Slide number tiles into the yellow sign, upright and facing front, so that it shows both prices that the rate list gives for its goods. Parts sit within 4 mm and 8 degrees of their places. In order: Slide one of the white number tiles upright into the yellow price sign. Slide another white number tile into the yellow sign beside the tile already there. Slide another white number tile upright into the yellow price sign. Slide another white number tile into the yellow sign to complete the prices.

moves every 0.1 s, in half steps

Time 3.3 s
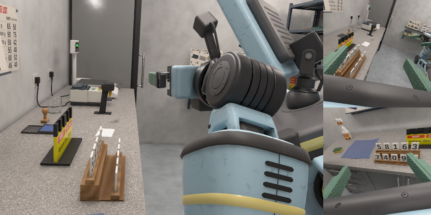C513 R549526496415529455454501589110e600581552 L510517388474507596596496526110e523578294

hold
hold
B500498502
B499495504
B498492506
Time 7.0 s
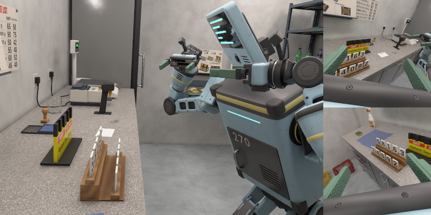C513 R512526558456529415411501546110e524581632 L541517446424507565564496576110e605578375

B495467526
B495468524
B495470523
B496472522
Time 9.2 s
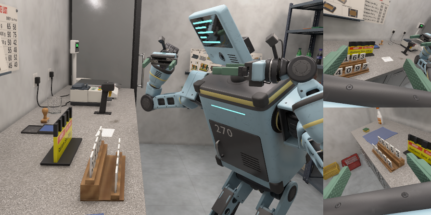C513 R495526570471529409405501530110e492581646 L543517465414507551550496586110e619578408

R494508494502498500490
R484518487502498500480
R469534471504496500500
R457546457506494500490
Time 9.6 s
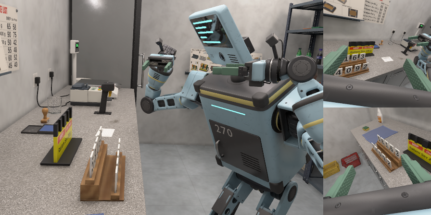C513 R492530567473531409404501529090e492584644 L543517465414507551550496586110e619578408

R448556446510492500500
R446558440510490500490
R448558434510488500500
R452554427512488498490
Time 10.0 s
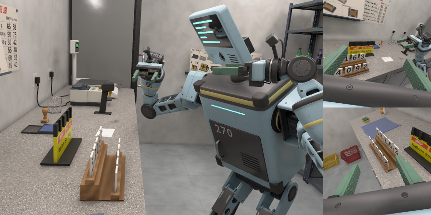C513 R480543554480538410402500521071e493589642 L543517465414507550550496586110e619578408

R460548427512490500500
R468540431512490500500e486444512
R472536435510490500490e478448497
R476534439510490500500e463484459
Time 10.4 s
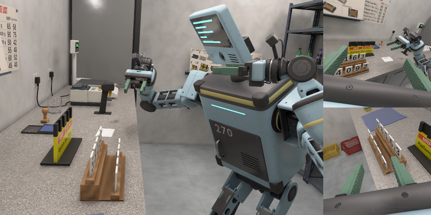C513 R472553539488546412401499513051e490579643 L543517465414507550550496586110e619578408

R480530439510490500490e454516429
R482532429514488500500e449520410
R485540416518484499500
R491548412520482499500
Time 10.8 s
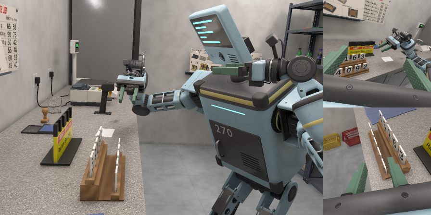C513 R468561523497555417400499503041e479583625 L543517465414507550550496586110e619578408

R497554414520480499500
R498556426518484499500
R494554444512490500500
R493544464506494500500
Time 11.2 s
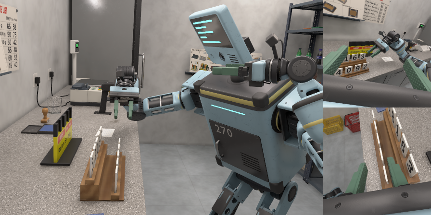C513 R467573507507566425400500491041e474585607 L543517465414507550550496586110e619578408

R493530480
R496516490
hold
hold
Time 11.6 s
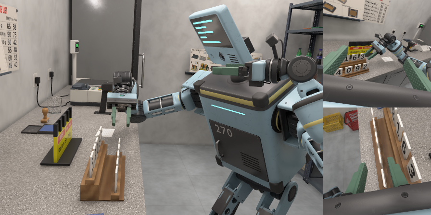C513 R466577504508566426401500490041e474587605 L543517465414507551550496586110e619578408

hold
Re498490508
Re495472520
Re493460530
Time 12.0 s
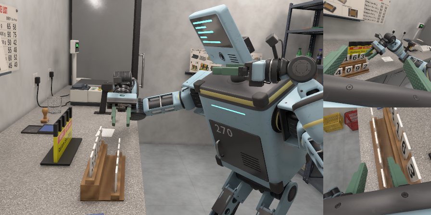C513 R466577504507566426400500490041e474584607 L543517465414507551550496586110e619578408

Re493454530
Re495456528
R500500500e495454522
Re497458520
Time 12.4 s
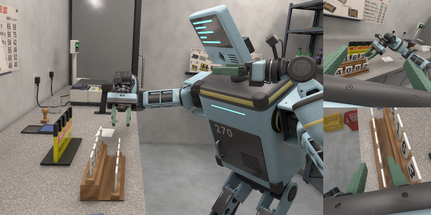C513 R466577504507566426400500490041e473575613 L543517465414507551550496586110e619578408

Re499464516
hold
hold
R500504500
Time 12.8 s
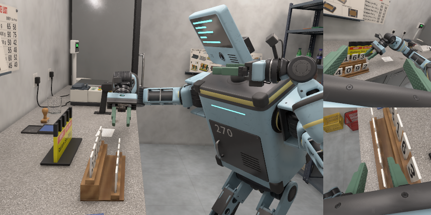C513 R466577504507566425400500490041e472570616 L543517465414507551550496586110e619578408

R500516502
R498532504502500500492
R498554506
R498568504500500498480
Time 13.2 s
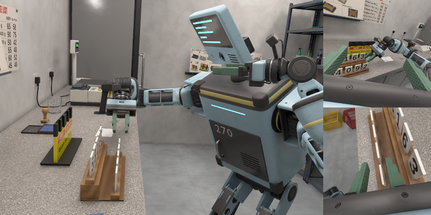C513 R466586505507567426400500490026e473573617 L543517465414507551550496586110e619578408

R498568502
R498558502
R500540500
R500522500
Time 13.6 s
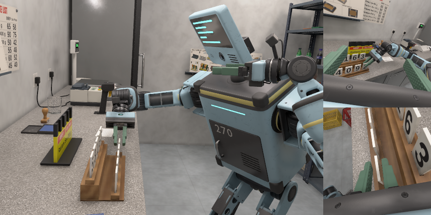C513 R466597506508567426401501490020e475578620 L543517465414507551550496586110e619578408

R500508500
Re498490500
hold
R500498500500500500480
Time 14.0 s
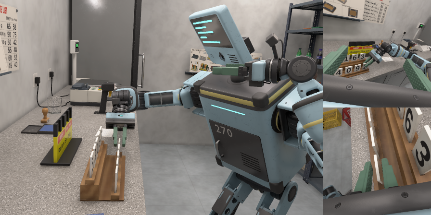C513 R466597506508567426400501490020e475577620 L543517465414507551550496586110e619578408

hold
hold
hold
R500494500
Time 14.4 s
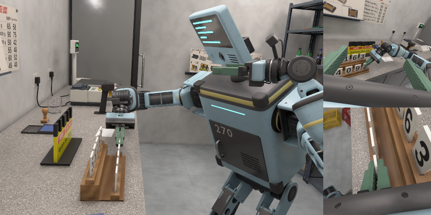C513 R466597506508567426400501490004e475577620 L543517465414507551550496586110e619578408

R500482500
R498462504
R492442508
R481428521
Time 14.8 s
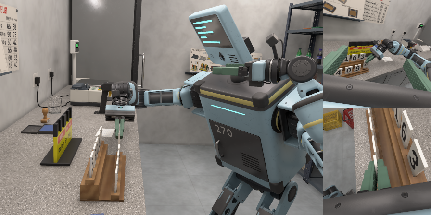C513 R465588507508567426401501490004e474574620 L543517465414507551550496586110e619578408

R463422537
R450426550
R440430554
R436436554
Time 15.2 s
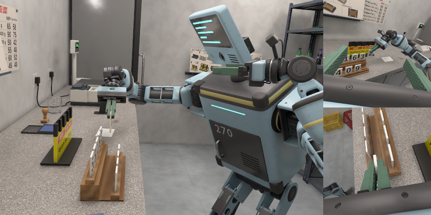C513 R455573516508567426400501490004e475568623 L543517465414507551550496586110e619578408

R432442554
R428446554
R422448553500500502500
R418456551
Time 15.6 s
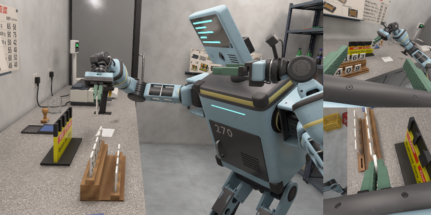C513 R440561528508566426401501490004e474564623 L543517465414507551550496586110e619578408

R416462549
R411470545
R405478539
R409492531
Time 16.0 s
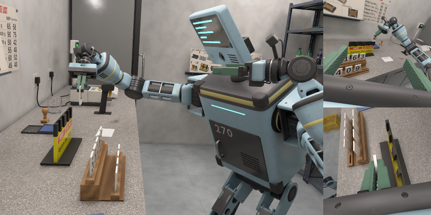C513 R419554539509566426401501489004e471558615 L543517465414507550550496586110e619578408

R423508522
R442518514
R466522507
R484518505
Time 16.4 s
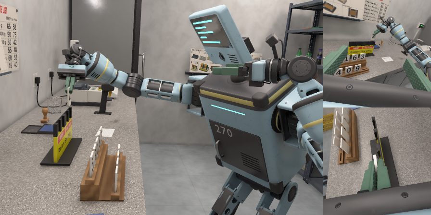C513 R408558543509567426401501490004e469554606 L543517465414507551550496586110e619578408

hold
hold
hold
R500502498500502502500
R502504496
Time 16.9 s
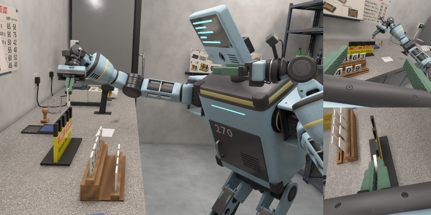C513 R408558543507567426400500490004e469555607 L543517465414507551550496586110e619578408

R502508498
R502510498
R500512500
R500512500
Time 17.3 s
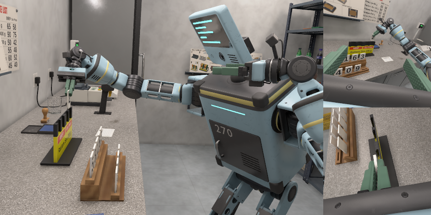C513 R408560542507567426400500491004e469556608 L543517465414507551550496586110e619578408

R500512500
R500512500
R500512500
R500512500
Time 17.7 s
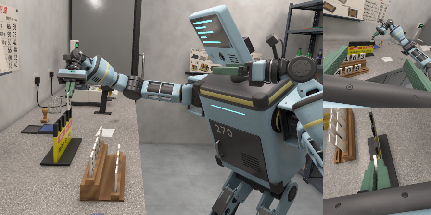C513 R408562542507567426400500491004e470558609 L543517465414507551550496586110e619578408

R500512498
R500512498
R500512498
R500512498
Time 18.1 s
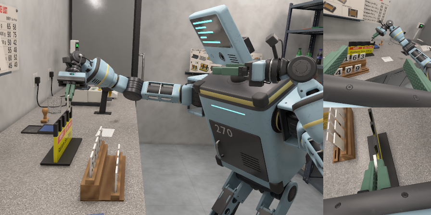C513 R408565542507567426400500491004e470559610 L543517465414507551550496586110e619578408

R500510498
R500512498
R500512498
R500512498
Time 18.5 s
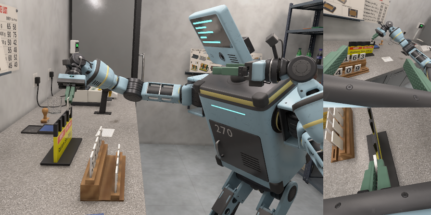C513 R408568542507567426400500491004e470561610 L543517465414507551550496586110e619578408

R500512498
R500512498
R500512498
R500512498
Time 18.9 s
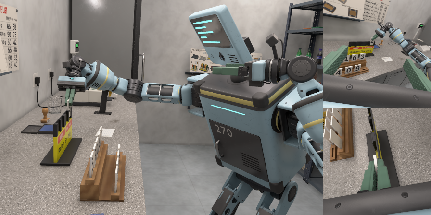C513 R408570542507567426400500491004e470562611 L543517465414507551550496586110e619578408

R500512498
R500512498
R500508498500500500516
R502504498
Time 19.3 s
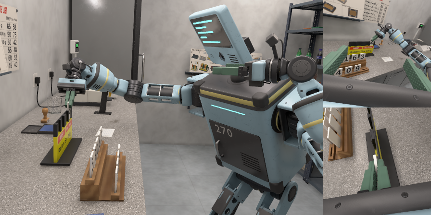C513 R408572542507567426400500491008e470563612 L543517465414507551550496586110e619578408

hold
hold
hold
hold
hold
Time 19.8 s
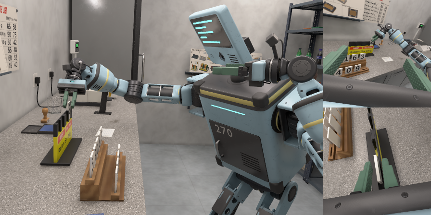C513 R409573542507567426400500491020e470563612 L543517465414507551550496586110e619578408

R498486500500500500520
R500472500
R506456494
R513450484
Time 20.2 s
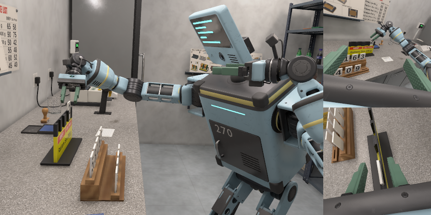C513 R409567542507567426400500491040e470561610 L543517465414507551550496586110e619578408

R531458459
R548474436e500496500
R559488420
R565498414
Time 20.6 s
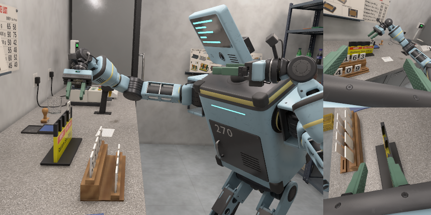C513 R419561527506567426400500491040e470559609 L543517465414507551550496586110e619578408

R567508412
R565510412
R565514414
R565518414
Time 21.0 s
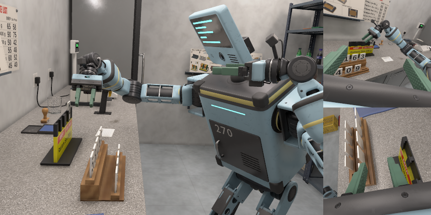C513 R433563508506567426400499491040e469562604 L543517465414507551550496586110e619578408

R565520414
R565522412498500498500
R565522412
R565524414
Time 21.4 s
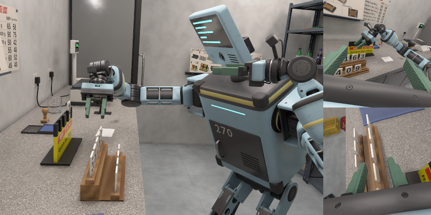C513 R446567491507567426400500491040e468565595 L543517465414507551550496586110e619578408

R563524414
R563526414
R563528416
R561530418
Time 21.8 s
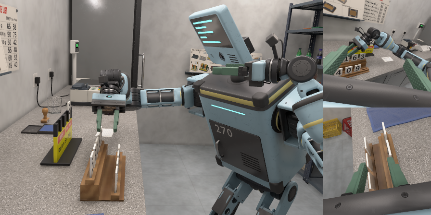C513 R461574470507566426400500491040e469567582 L543517465414507551550496586110e619578408

R556528428
R546524441498500500500
R531518459
R517512475
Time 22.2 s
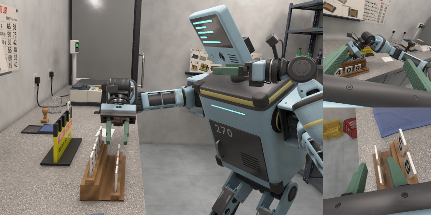C513 R469578459507566425400500491040e471570572 L543517465414507551550496586110e619578408

R506506490
hold
R500500500
hold
R500502500
R500514500
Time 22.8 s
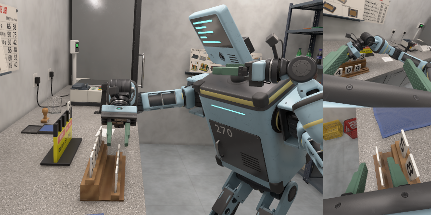C513 R470579457507566425400500491040e471570570 L543517465414507551550496586110e619578408

R500530502500502500492
R500548502
R500560500500500500484
R502562500e502524510
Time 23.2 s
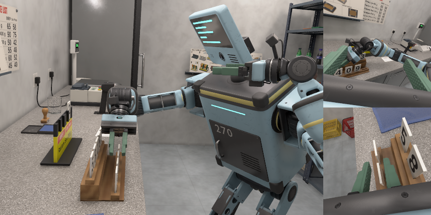C513 R470589458506566425400500491020e472575572 L543517465414507551550496586110e619578408

R500552500
R500534500
R500520500
R500508500
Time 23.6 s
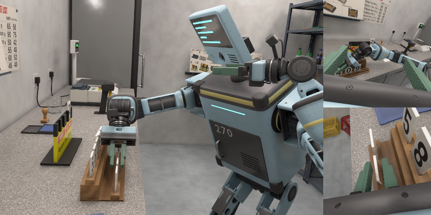C513 R470597458506566425400500491020e472578573 L543517465414507551550496586110e619578408

hold
hold
R500498500500500500480
hold
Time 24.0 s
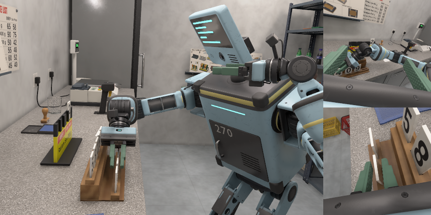C513 R470597458506566425400500491012e472578574 L543517465414507551550496586110e619578408

hold
hold
R500498500
R500488500
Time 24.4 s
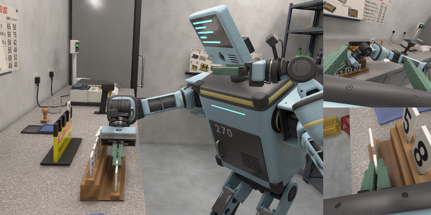C513 R470597458506566425400500491004e472578574 L543517465414507551550496586110e619578408

R500472500
R496444504
R492422510
R479410525
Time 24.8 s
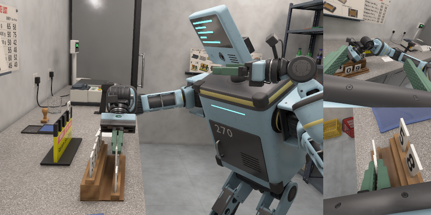C513 R469583459506566425400500491004e471573573 L543517465414507551550496586110e619578408

R467410537
R456416549
R450424558
R442436566
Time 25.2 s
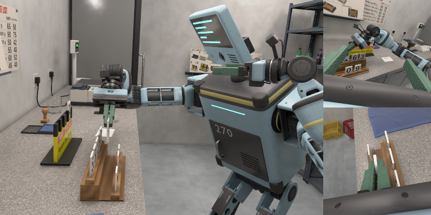C513 R460568469506566425400500491004e469564579 L543517465414507551550496586110e619578408

R440444568
R436452572
R434458574
R432468576502500502500
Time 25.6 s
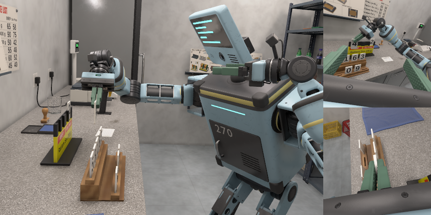C513 R445556487507566425400500491004e468560587 L543517465414507551550496586110e619578408

R430476578
R428482578500500500500
R428488578
R429494580
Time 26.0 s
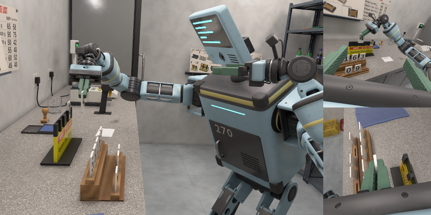C513 R432553502507566425400500491004e468557595 L543517465414507551550496586110e619578408

R429500580
R428506578
R430514576
R440522566
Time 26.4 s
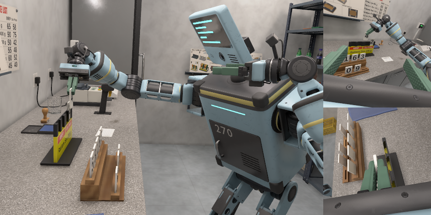C513 R416555521507566425400500491004e468555599 L543517465414507551550496586110e619578408

R452526554
R469524535
R483518519
R492510506
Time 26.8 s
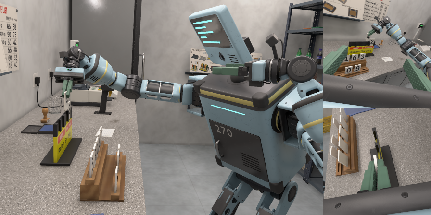C513 R410559528507566425400500491004e468556600 L543517465414507551550496586110e619578408

hold
hold
hold
R502502500
R502506500
